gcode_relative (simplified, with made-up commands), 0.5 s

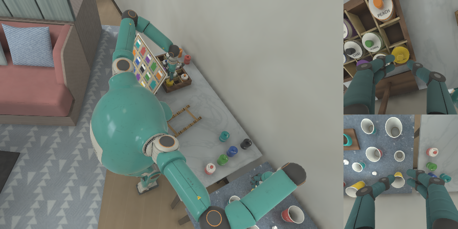R 334 -542 1108, -1 0 -100, 0 100 0, 25, tips 0 -21 145, 12 20 147, -12 20 147. L 382 319 902, 2 3 -100, -40 -92 -3, 25, tips 0 22 145, 12 -21 146, -12 -20 146. Base. Camera -148 -491 1970, 31 43 -85, 88 -47 9

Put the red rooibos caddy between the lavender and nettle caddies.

T2 G91 G1 X0.0 Y0.0 Z0.0 A0.0 B0.0 C0.0 S25.6
M100 (base) 0.0 25.7 0.0
